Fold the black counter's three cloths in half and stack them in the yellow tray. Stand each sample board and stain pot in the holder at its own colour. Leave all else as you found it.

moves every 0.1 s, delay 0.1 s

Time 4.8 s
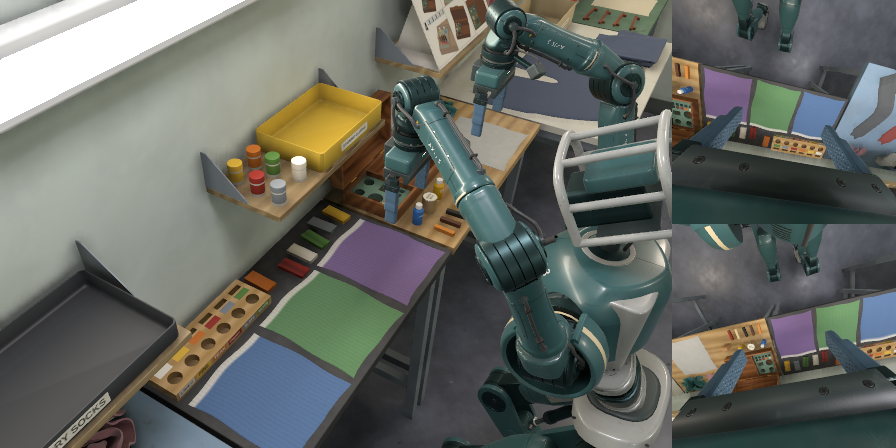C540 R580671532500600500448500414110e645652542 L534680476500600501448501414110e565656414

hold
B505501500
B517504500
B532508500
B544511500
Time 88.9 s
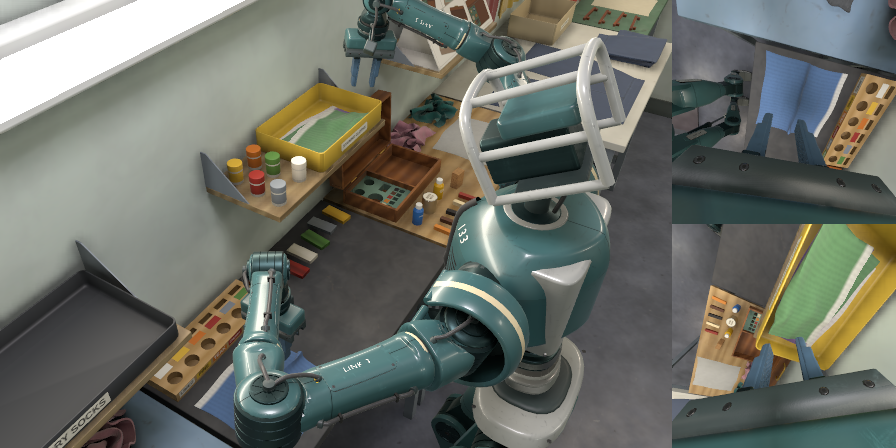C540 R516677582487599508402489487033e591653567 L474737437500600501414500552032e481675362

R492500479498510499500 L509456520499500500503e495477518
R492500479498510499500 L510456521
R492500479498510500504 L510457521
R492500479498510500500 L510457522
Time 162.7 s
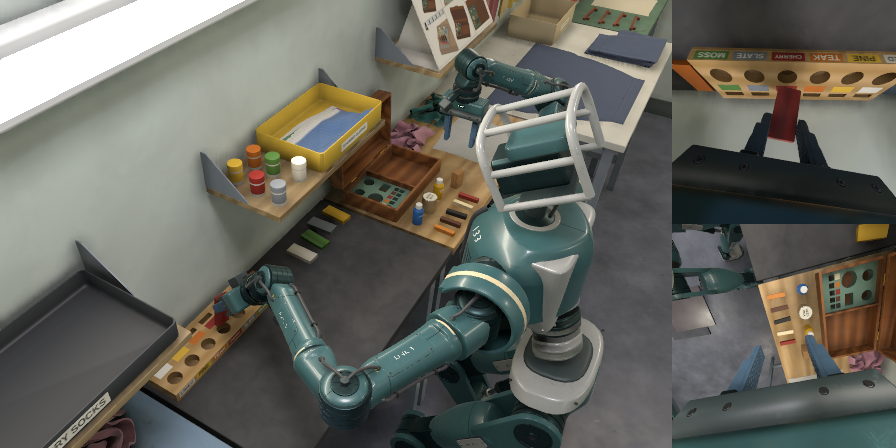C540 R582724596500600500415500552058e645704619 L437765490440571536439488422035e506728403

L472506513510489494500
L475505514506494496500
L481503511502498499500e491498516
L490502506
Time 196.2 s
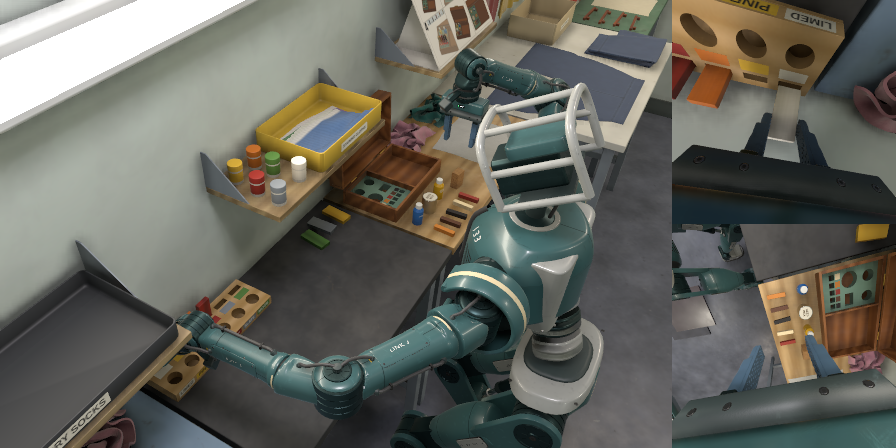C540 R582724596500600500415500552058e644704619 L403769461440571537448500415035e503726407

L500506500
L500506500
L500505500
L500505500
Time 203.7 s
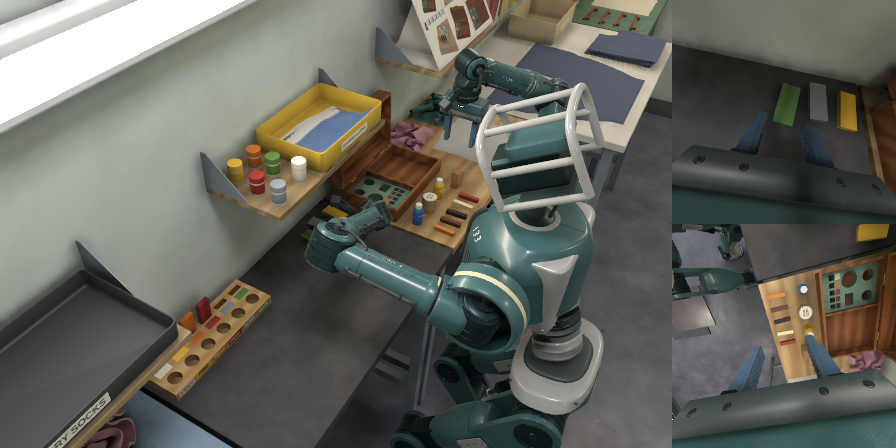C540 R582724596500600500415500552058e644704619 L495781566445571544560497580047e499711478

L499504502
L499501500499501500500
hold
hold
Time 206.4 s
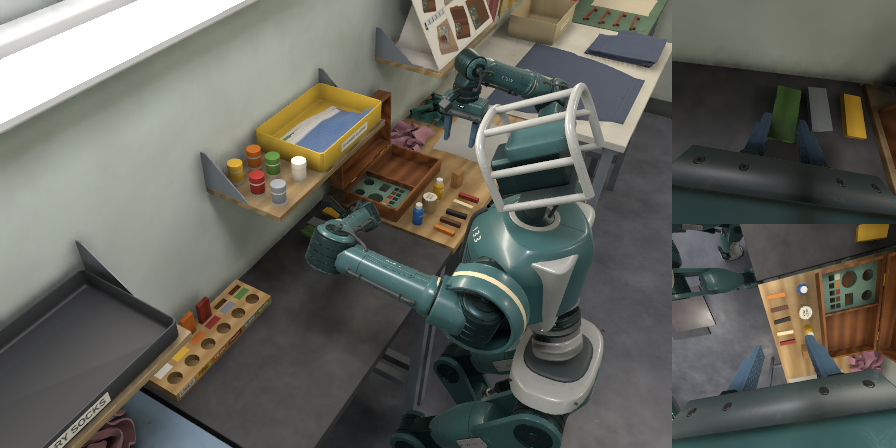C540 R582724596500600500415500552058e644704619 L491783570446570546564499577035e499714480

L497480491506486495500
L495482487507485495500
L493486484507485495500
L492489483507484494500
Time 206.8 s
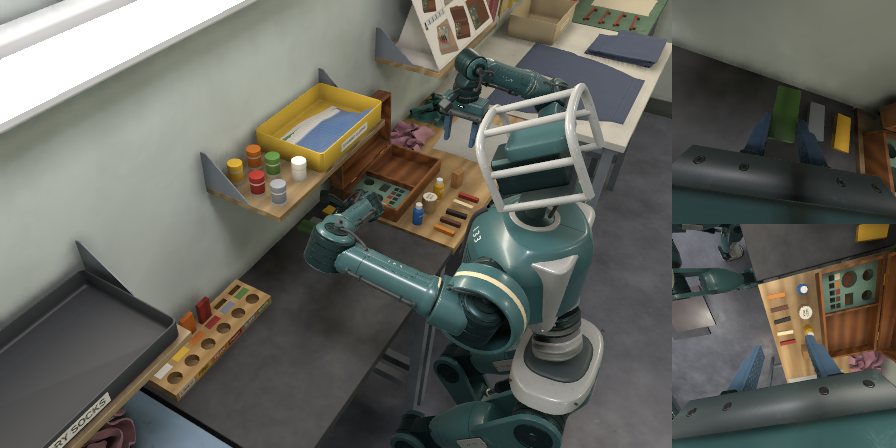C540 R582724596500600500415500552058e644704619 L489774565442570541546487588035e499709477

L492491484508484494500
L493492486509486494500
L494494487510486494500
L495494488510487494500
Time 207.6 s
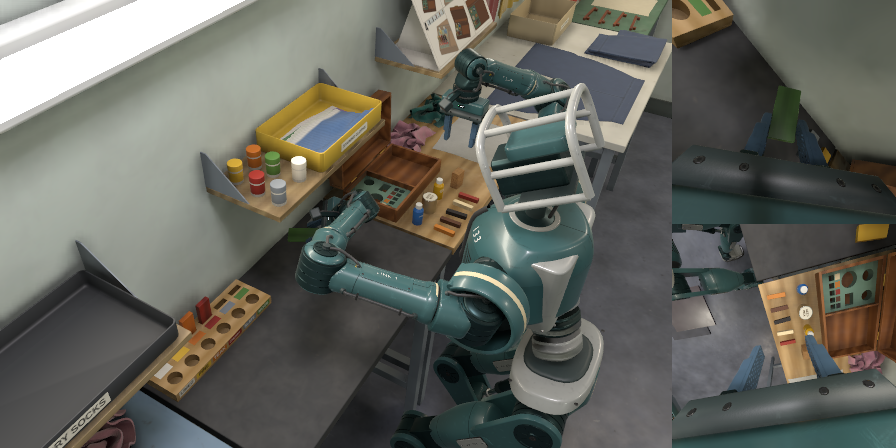C540 R582724596500600500415500552058e644704619 L484768553439571536501455589035e495711464

L495495489510488493500
L495495489510488493500
L495496489511487493500
L494496489511487494500
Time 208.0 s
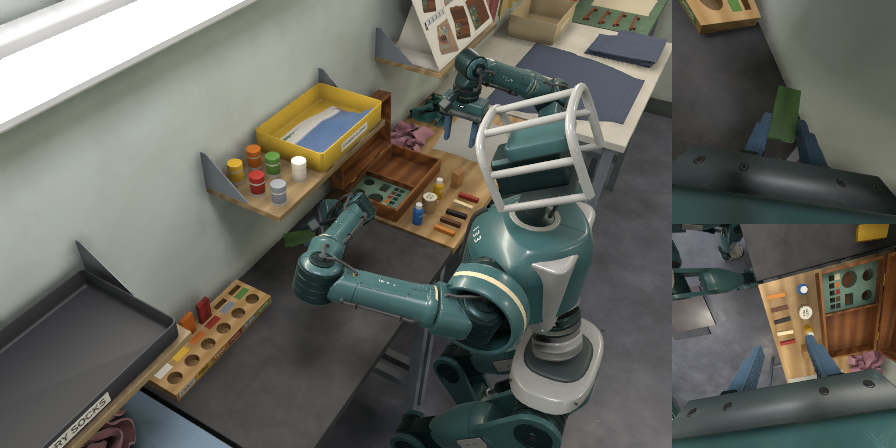C540 R582724596500600500415500552058e644704619 L482765548440571536480442579035e493712459

L494496489511487494500
L495497489511487493500
L494498489511487493500
L494498489510488494500
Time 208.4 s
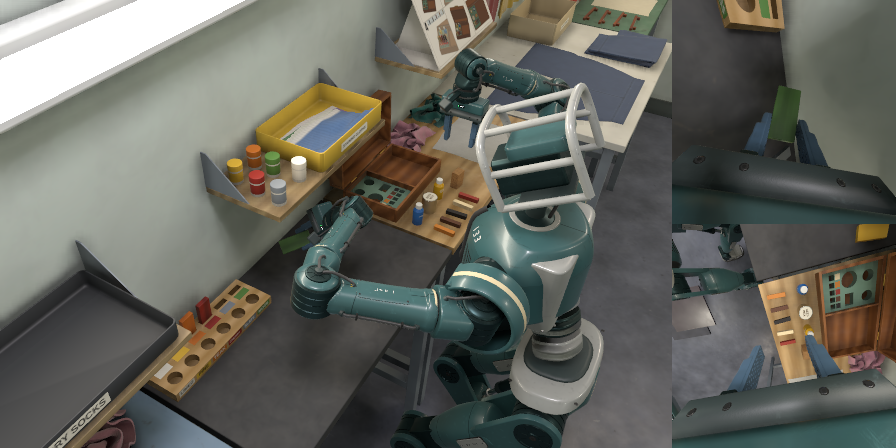C540 R582724596500600500415500552058e644704619 L480764544440571537459433562035e492715452

L494498489510487494500
L494499489511487493500
L493500489511487493500
L492499488511488493500
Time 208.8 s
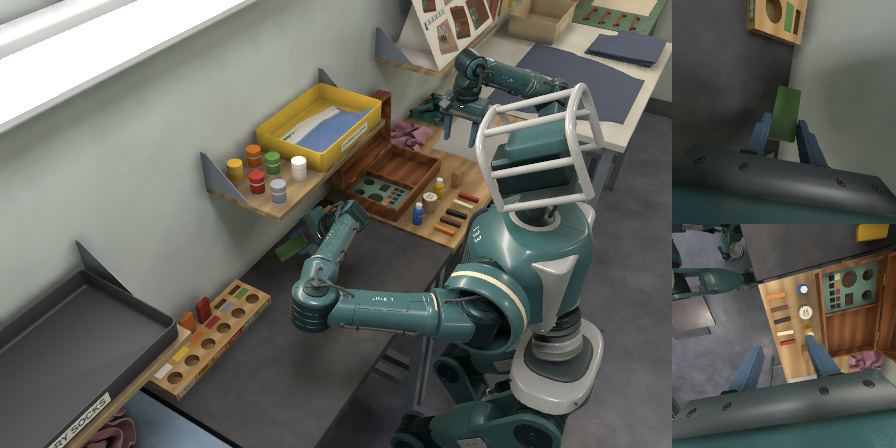C540 R582724596500600500415500552058e644704619 L477764539440571536442430541035e492718447

L492500487511488494500e501503486
L491500487511487494500
L491500487511487493500
L491500486511487493500
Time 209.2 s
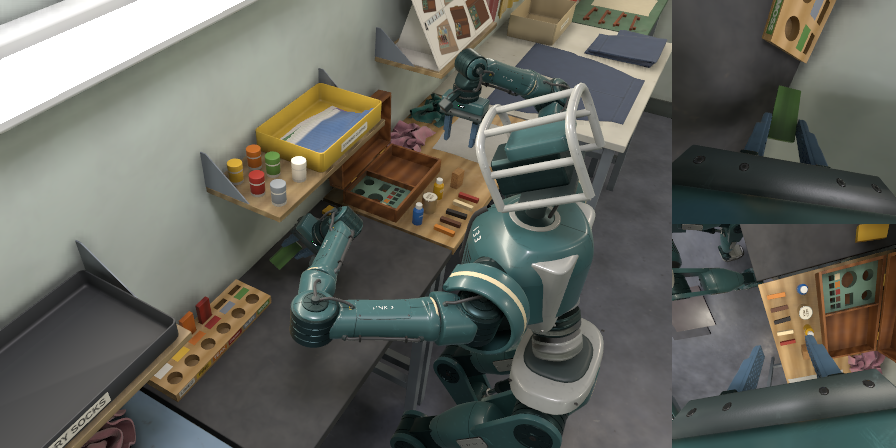C540 R582724596500600500415500552058e644704619 L473763533439571536430431517035e492720440

L490500486510487493500
L489500486510487493500
L488501486511487494500
L488501486511488494500
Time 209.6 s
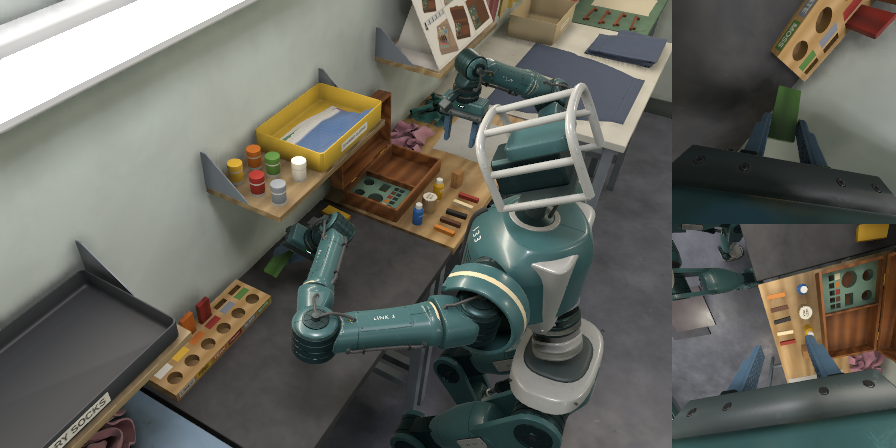C540 R582724596500600500415500552058e644704619 L469763527440571536422438491035e493723433

L488500486511488494500
L488500486511487493500
L489501487511487493500
L488501488511487493500
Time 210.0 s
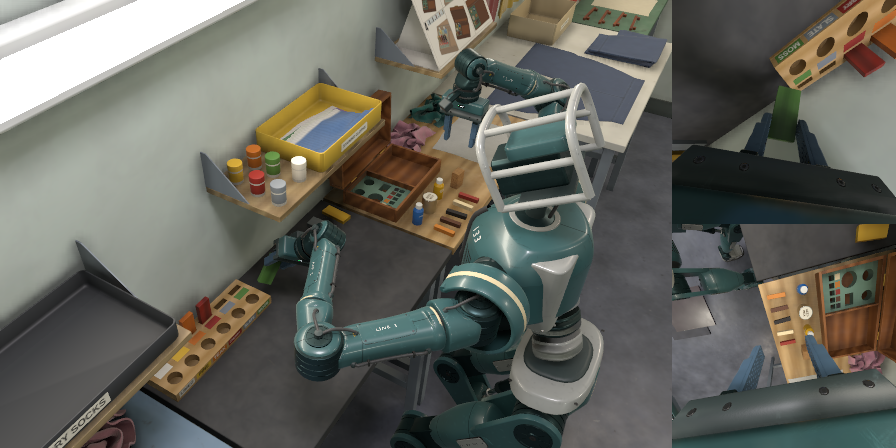C540 R582724596500600500415500552058e644704619 L464764521440571537420450466035e494726426

L488501489510487494500
L488501490510487494500
L489501491511488494500
L489501492511488493500
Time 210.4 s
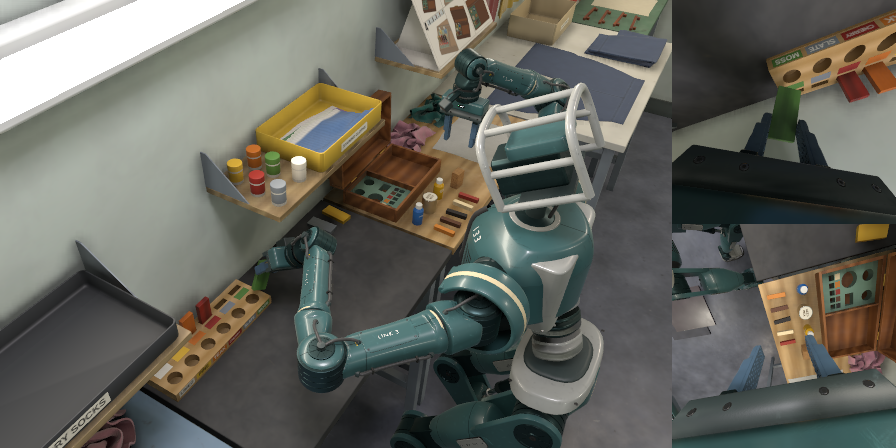C540 R582724596500600500415500552058e644704619 L459764516439571536425464444035e496728422

L489501494511487493500e502501494
L489501496511487493500e501500498
L486502499511487494500
L481504503511488493500
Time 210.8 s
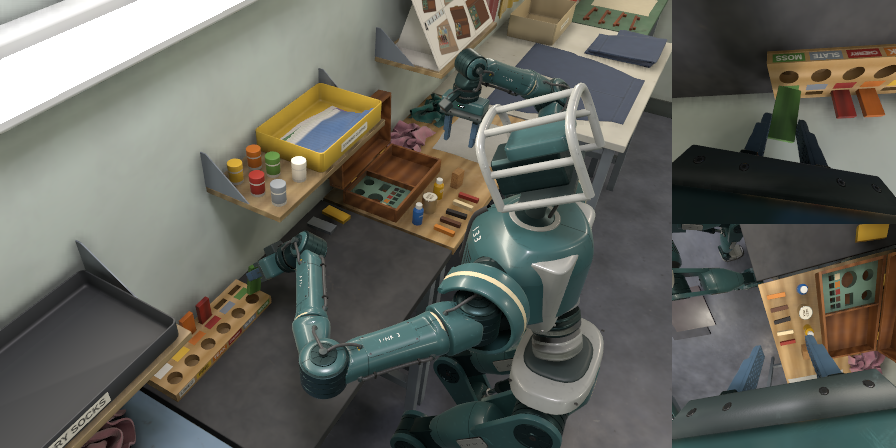C540 R582724596500600500415500552058e644704619 L453765514440571536435483426035e497729419

L475505509511488493500
L472506513510489494500
L475505513506494497500
L481503511502498499500
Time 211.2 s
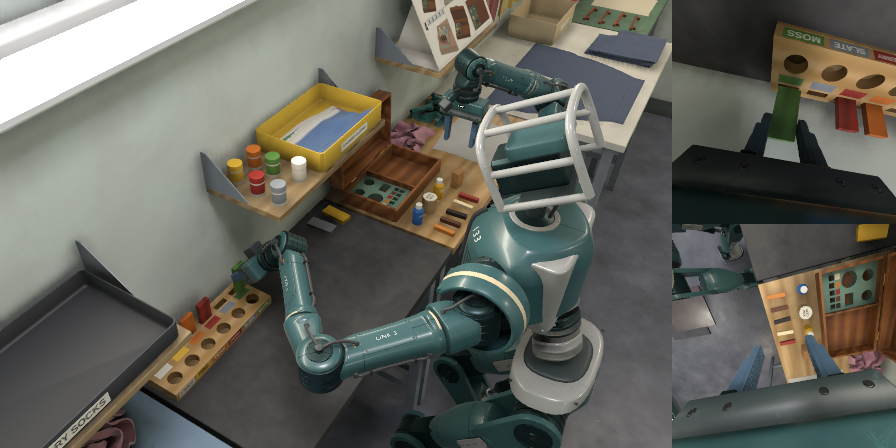C540 R582724596500600500415500552058e644704619 L443767518440571537448501415035e495732424

L490502506
hold
hold
hold
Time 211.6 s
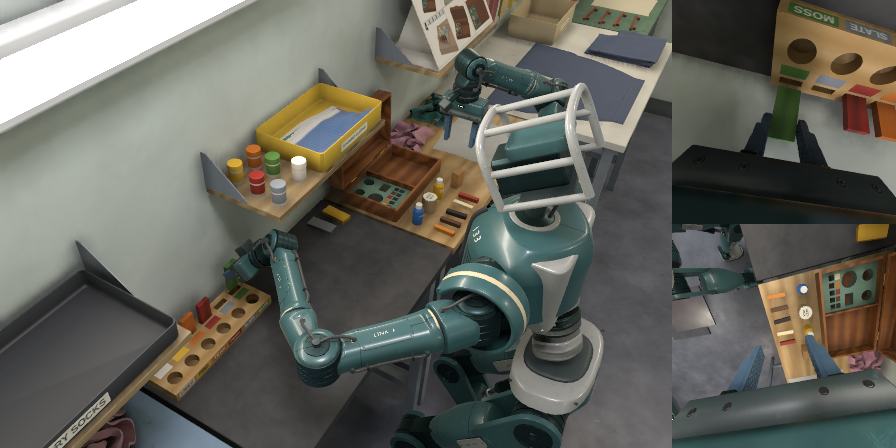C540 R582724596500600500415500552058e644704619 L439768520440571537448501414035e494733428

hold
L501502500
L501503500
L501505500
L501506500
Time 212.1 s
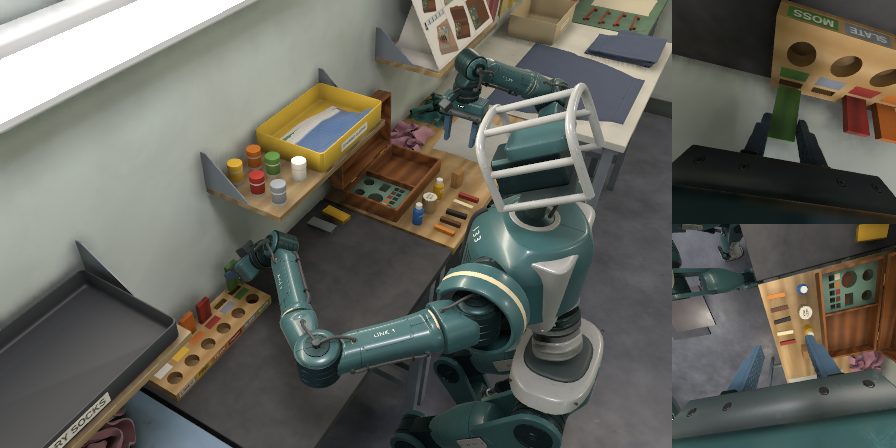C540 R582724596500600500415500552058e644704619 L439769520440571537448501414035e494733427

L501506499
L500505499
L500506500
L500506500
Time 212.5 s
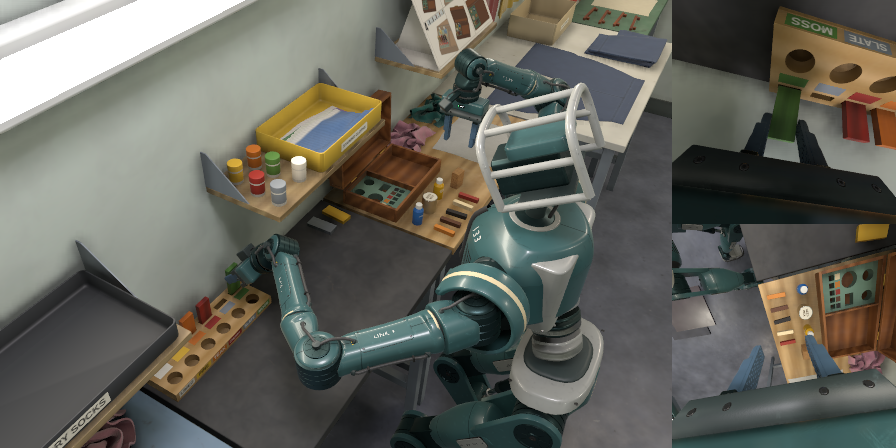C540 R582724596500600500415500552058e644704619 L439771520440571537448501414035e495734427

L500505500
L500505500
L500506500
L500506500e500497499
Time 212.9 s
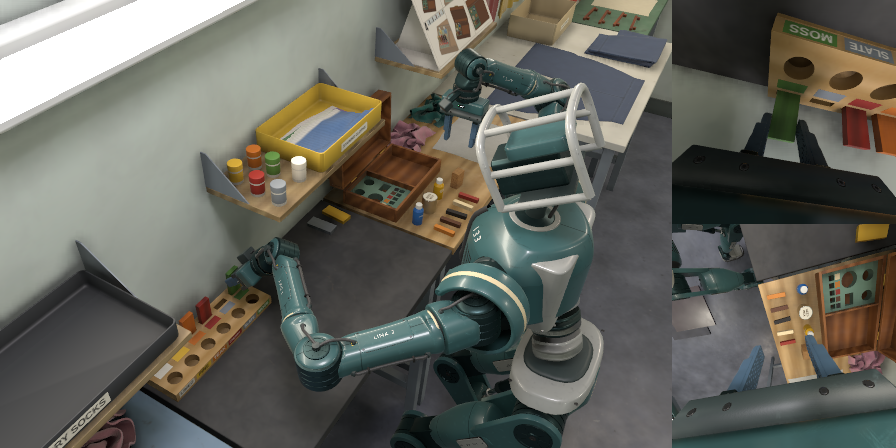C540 R582724596500600500415500552058e644704619 L439774520440571537448501414035e495735427

L500505500e500498499
L500505500
L500505500
L500504500
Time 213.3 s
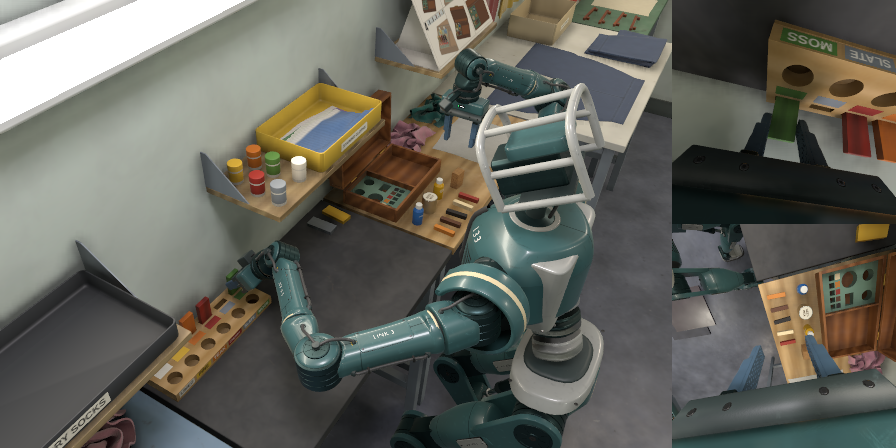C540 R582724596500600500415500552058e644704619 L439776520440571537448501414035e495735427

L500504500
L500500500
hold
hold
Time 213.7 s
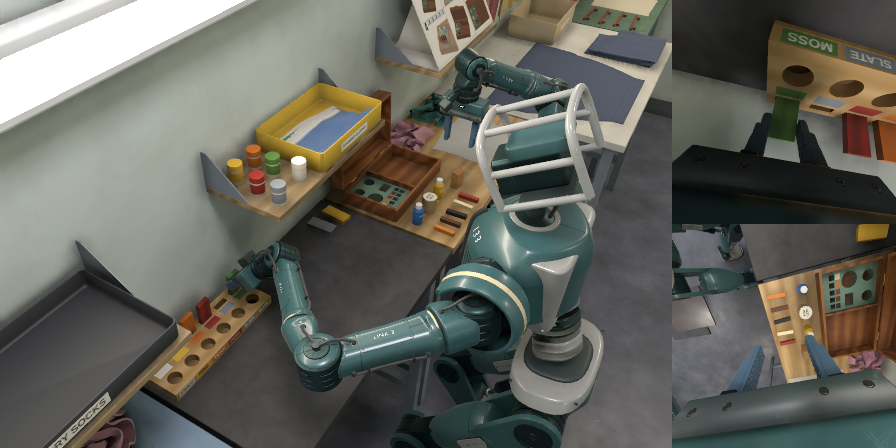C540 R582724596500600500415500552058e644704619 L439776520440571537448501414035e495736427

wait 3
L500500500500500500510
L500500500499500500509
hold
hold
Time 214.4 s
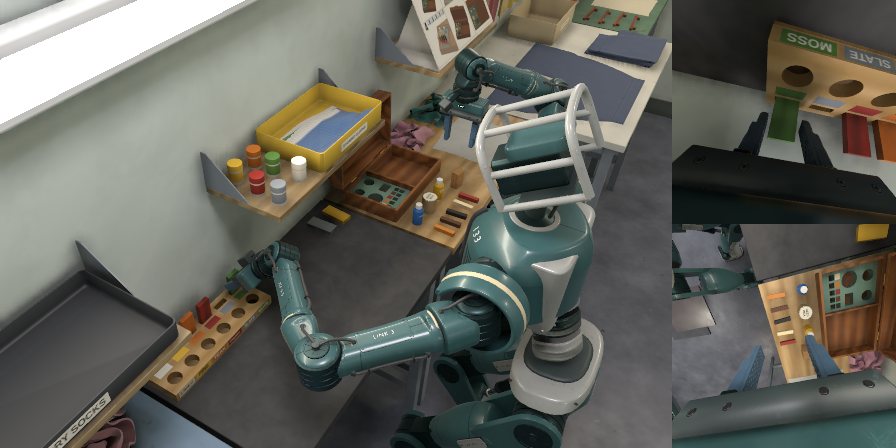C540 R582724596500600500415500552058e644704619 L439776520440571537448501414044e495736427

L500500500
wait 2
L507492496
L513484492500501500500
L518480490497504502500
L521483490493508505500
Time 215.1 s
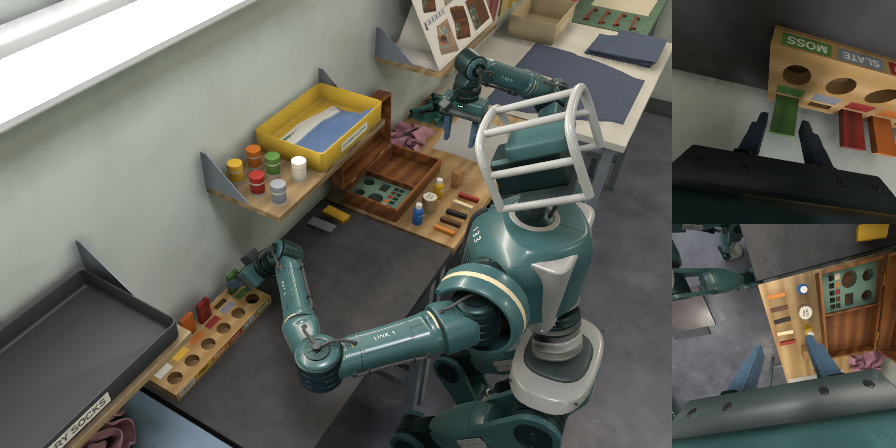C540 R582724596500600500415500552058e644704619 L442773518440571537448501415044e495734425

L521486493491511506500
L519490497490512507500
L516495501489512507500
L514498504489512507500
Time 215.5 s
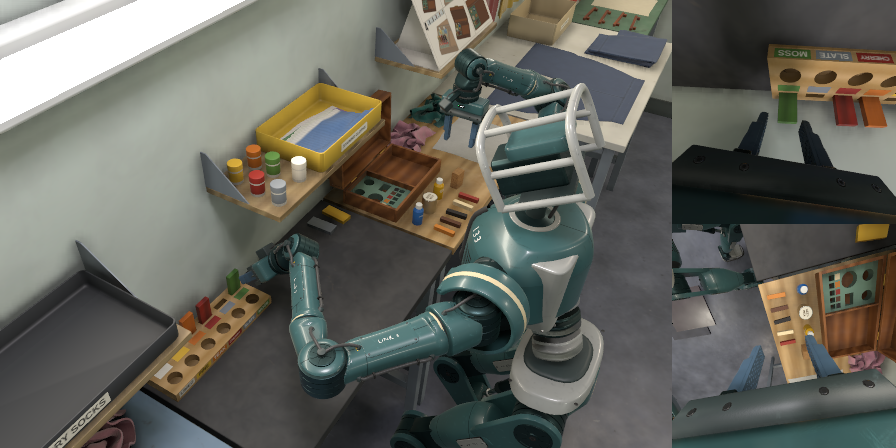C540 R582724596500600500415500552058e644704619 L451766515440571537436485424044e497731420

L514500506489513506500
L514500508490513506500
L514500509490512507500
L515500510489512507500e496492510
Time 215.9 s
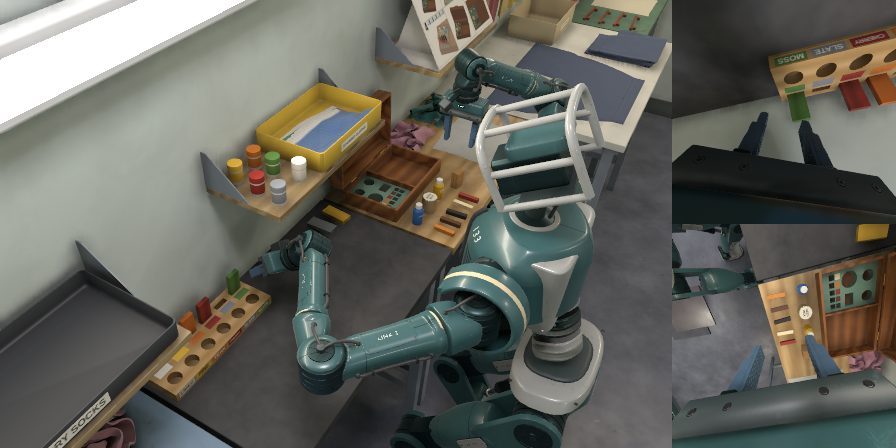C540 R582724596500600500415500552058e644704619 L457766518440571537426468441044e496730422

L515500512489513506500
L514499513489512506500
L515500514490512507500
L516500514490513507500
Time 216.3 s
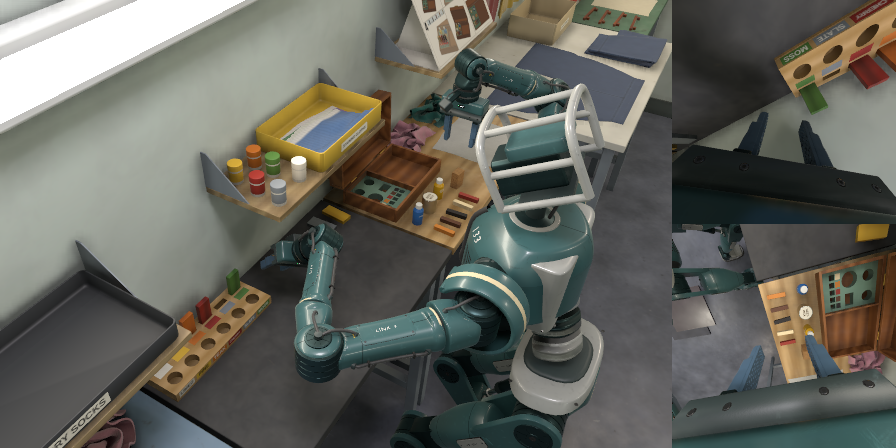C540 R582724596500600500415500552058e644704619 L464766523440571537421452463044e494727427

L515500515489513506500
L515500516489512506500
L514500516489512507500
L514500517490512507500
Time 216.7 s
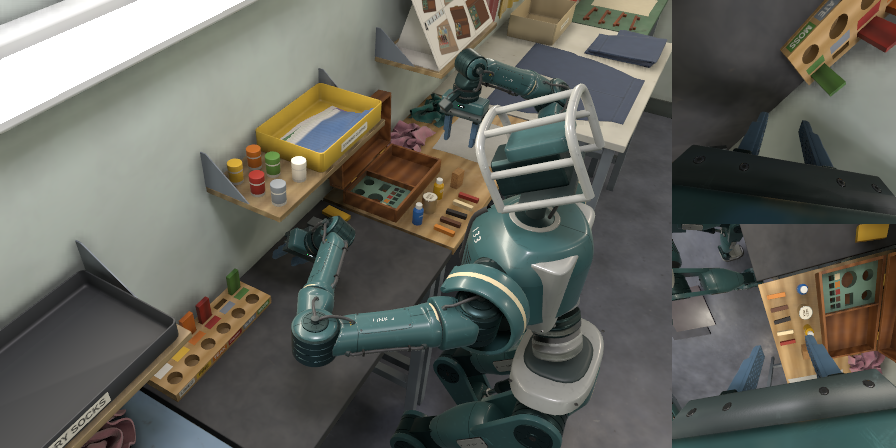C540 R582724596500600500415500552058e644704619 L470766529440571537421440487044e493725434

L514500517490512506500
L514500517489513506500
L513500517489513506500
L512500516490512507503e500491520
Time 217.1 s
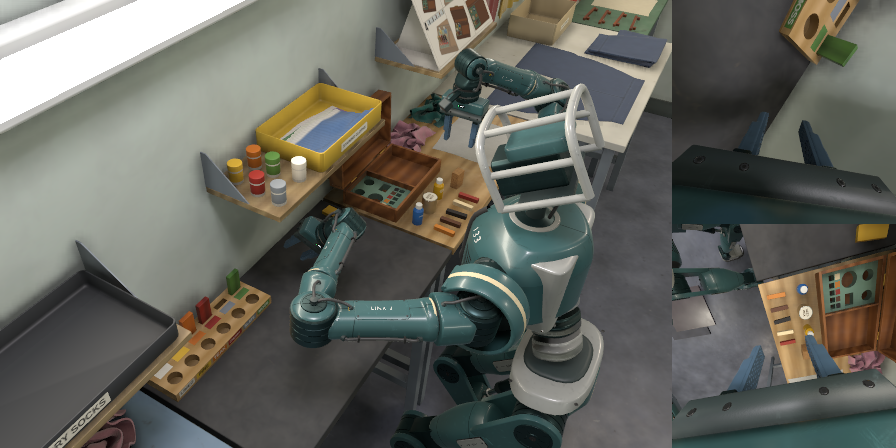C540 R582724596500600500415500552058e644704619 L476766537440571537428432512044e492723443

L512500516490512507500e501488520
L511500516489512507500e501490519
L511500516489513506500
L511500517490513506500
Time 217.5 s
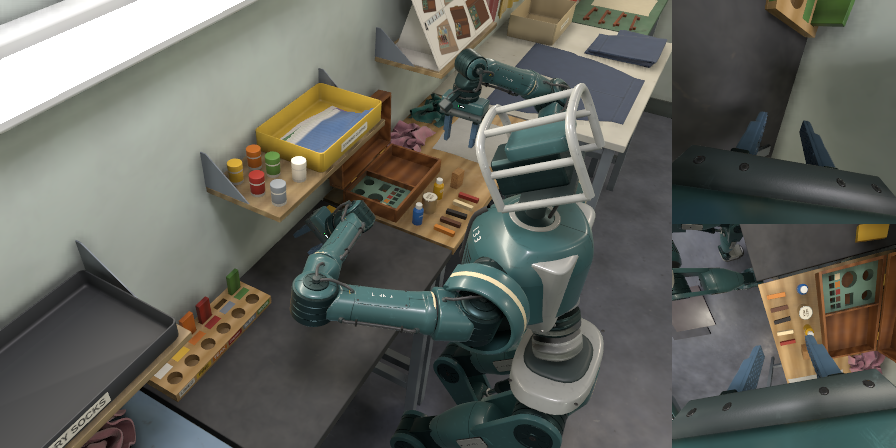C540 R582724596500600500415500552058e644704619 L481766544439570537439429536047e492719452

L511501517490512506500
L512501518489512507500
L512501518489513507500
L512503518490513506500
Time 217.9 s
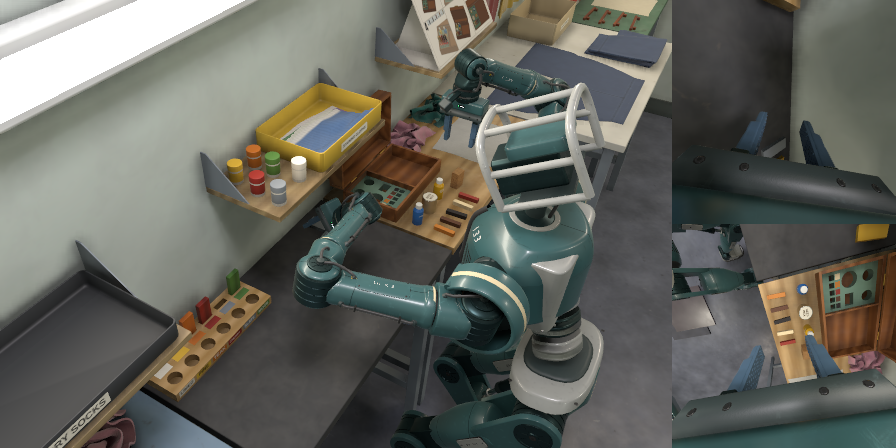C540 R582724596500600500415500552058e644704619 L486766551439571537455432557047e493716462

L511503518490512506500
L511503518490512507500
L512503518490513507500
L512504518489513507500
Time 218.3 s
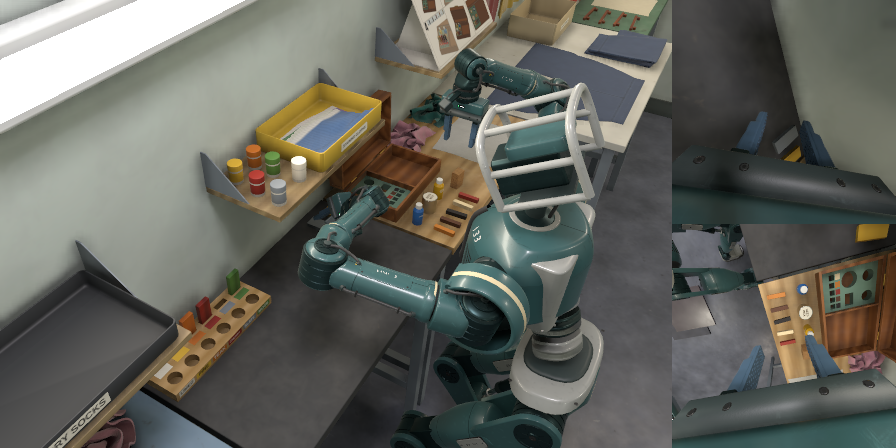C540 R582724596500600500415500552058e644704619 L491767559439571537474439575047e496714471

L511504518489512506500
L511505517490512506500e510493519
L511505516490513507500
L510505516490513507500
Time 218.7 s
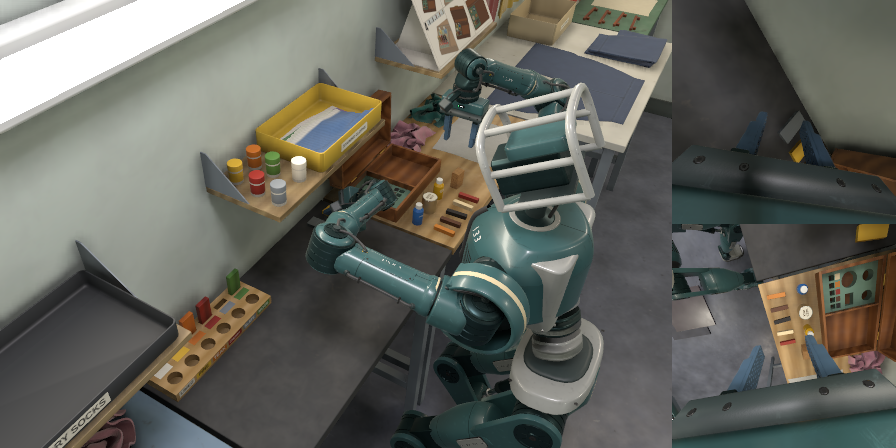C540 R582724596500600500415500552058e644704619 L496769567440571537495451587047e500712480

L509506515489512506500
L509506514489512506500
L508506512490513507500
L507507511490513507500
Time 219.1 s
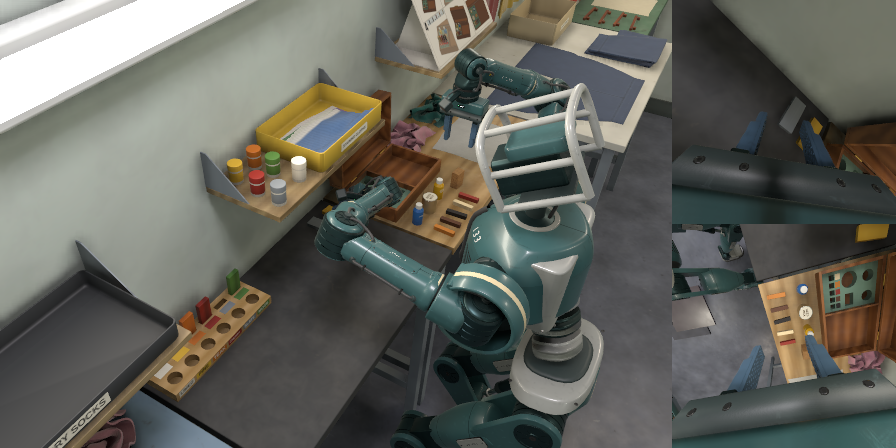C540 R582724596500600500415500552058e644704619 L500772574439571536516466593047e504711488

L506508510489513506500
L504509510489512506500
L500513511490512507500
L496516511490512507500
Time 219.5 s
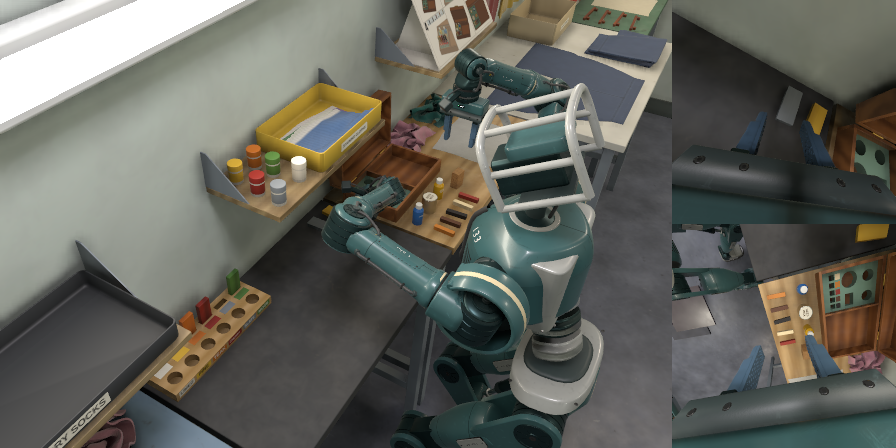C540 R582724596500600500415500552058e644704619 L502775578440571536537484592047e508711493

L495515509492509505500
L497511506494506503500
L498505503497504502500
hold
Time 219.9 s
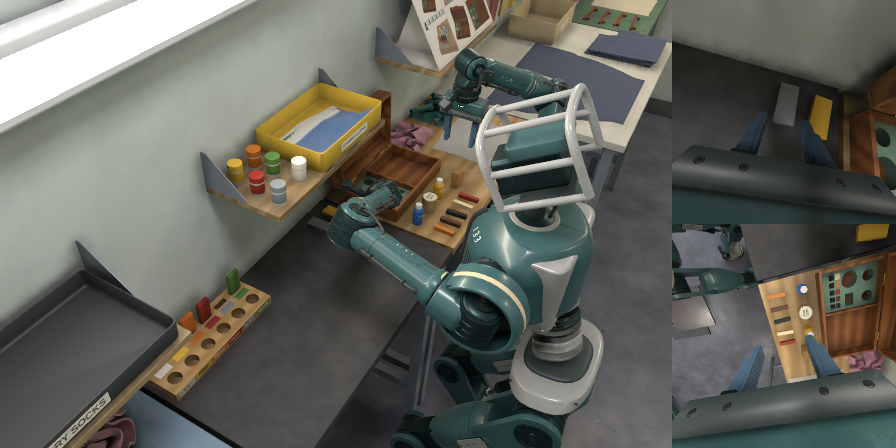C540 R582724596500600500415500552058e644704619 L501781582439571536550499587047e510714497

hold
hold
L498502501
L496506503
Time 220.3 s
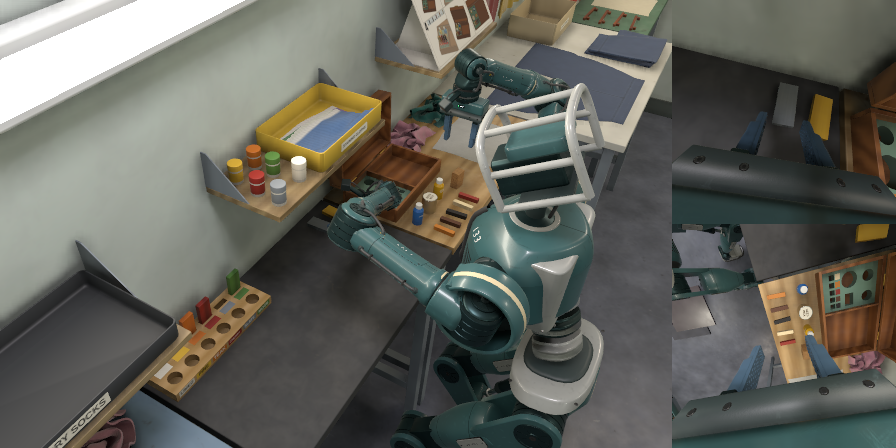C540 R582724596500600500415500552058e644704619 L501782583439570536551500586047e510714497

L494509504500499499500
L492510505
L491511505
L491511505
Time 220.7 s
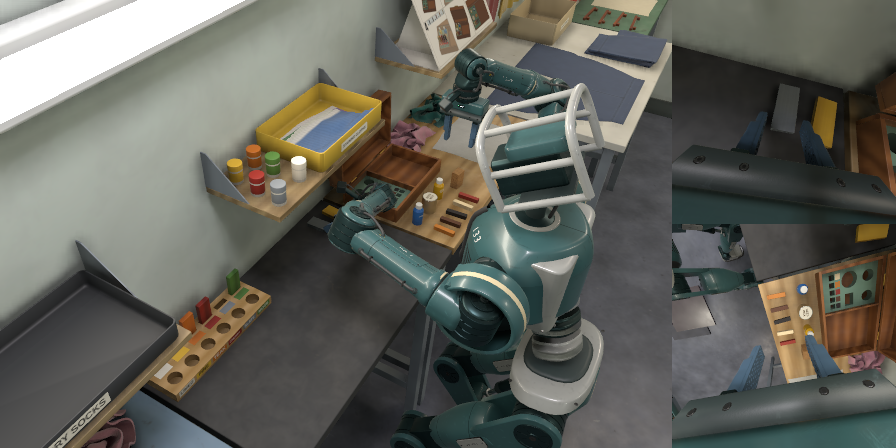C540 R582724596500600500415500552058e644704619 L497785585439571536550500586047e510716498

L493508504
L495505503
L498503502
hold
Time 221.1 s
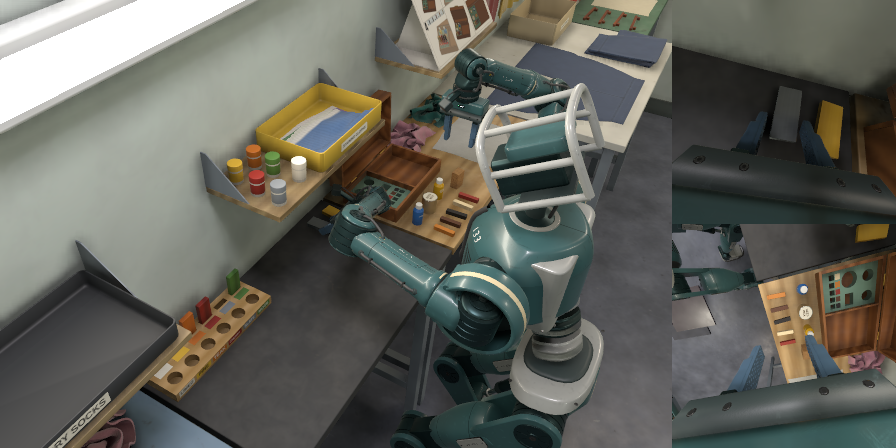C540 R582724596500600500415500552058e644704619 L495789586439571536550500586047e511720499

hold
hold
L500500500500500500477
hold
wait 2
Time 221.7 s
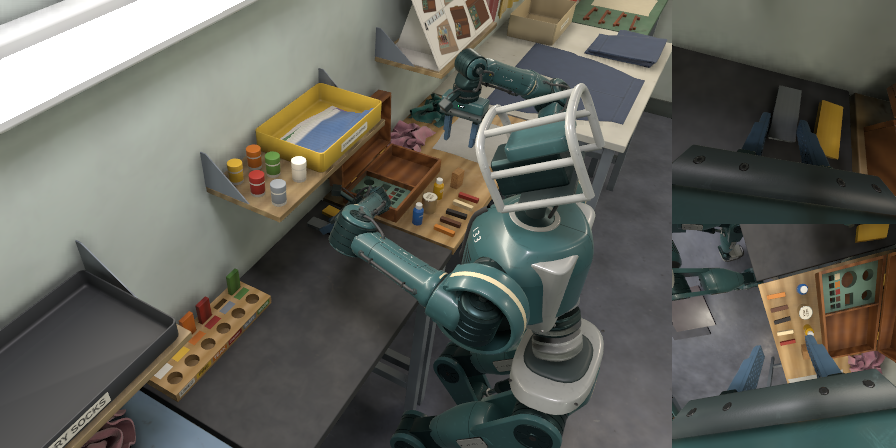C540 R582724596500600500415500552058e644704619 L495789586439571536551499586036e511720500

hold
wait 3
L501489499
L502477497501499500500e499483496
L502471492504496498500e496480492
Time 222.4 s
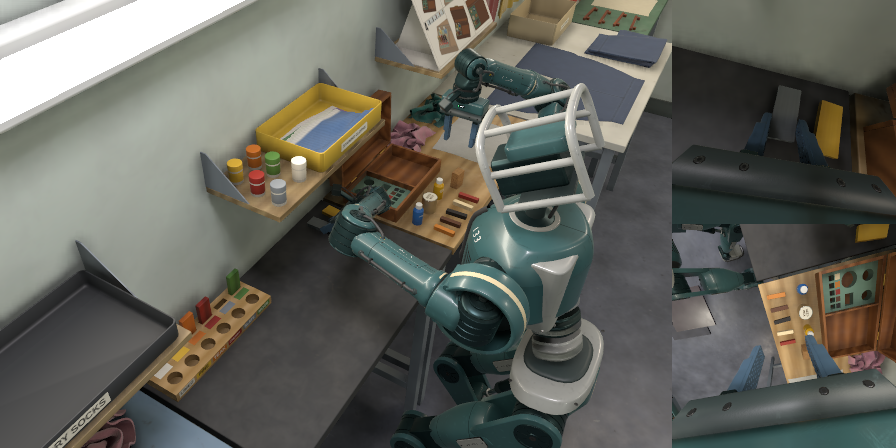C540 R582724596500600500415500552058e644704619 L495787586439571536551500586035e511719499

L501472486507492496500e491483485
L498476476509489494500e486484477
L494480468511488493500e483484470
L491485468511487493500e483490469
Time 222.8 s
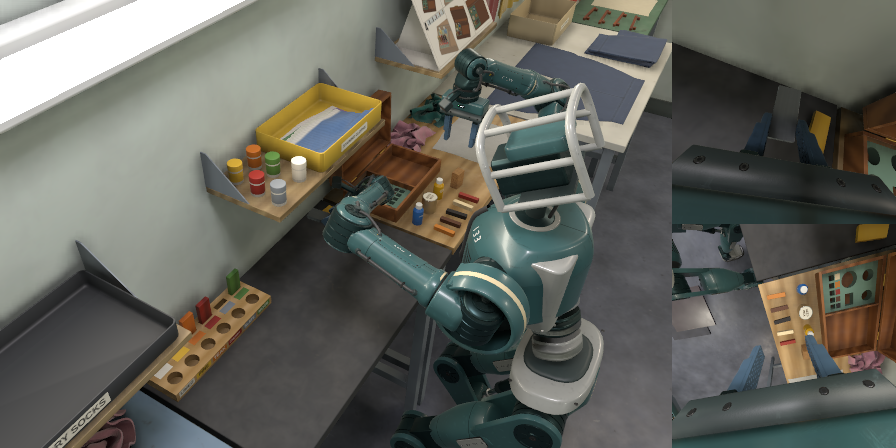C540 R582724596500600500415500552058e644704619 L495775580439571536541489591035e507711492

L490488472511487493500
L490491476511487493500
L491493479511487494500
L491494482510487494500
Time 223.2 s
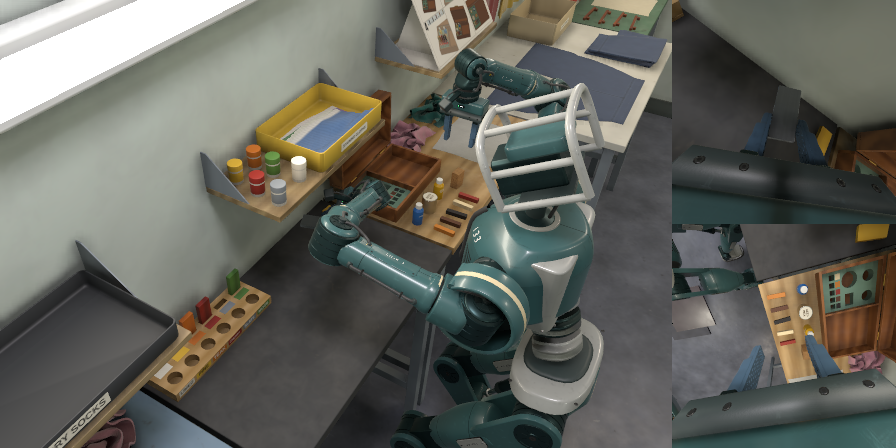C540 R582724596500600500415500552058e644704619 L491770567440571537521469593035e500708479

L492495483510487493500
L492495484511487493500
L492495484511487493500
L492495485511487493500
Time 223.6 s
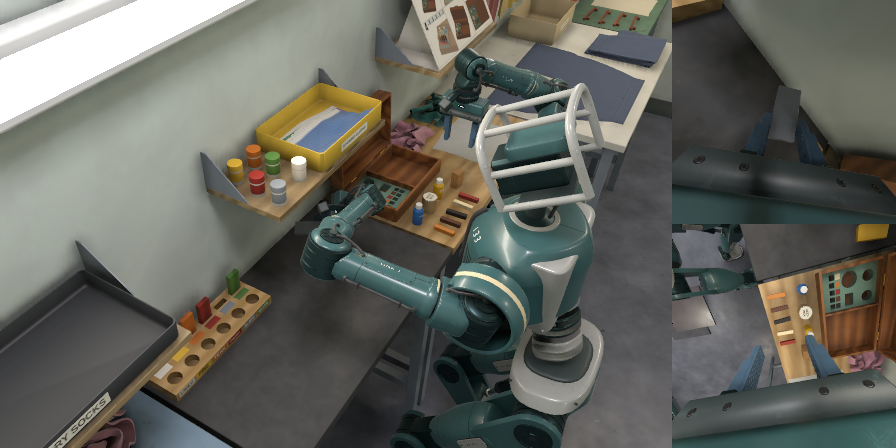C540 R582724596500600500415500552058e644704619 L488767559439570537499453588035e497709471

L493496485510487493500
L492496485510487494500
L492496486511488494500
L492497486511488493500
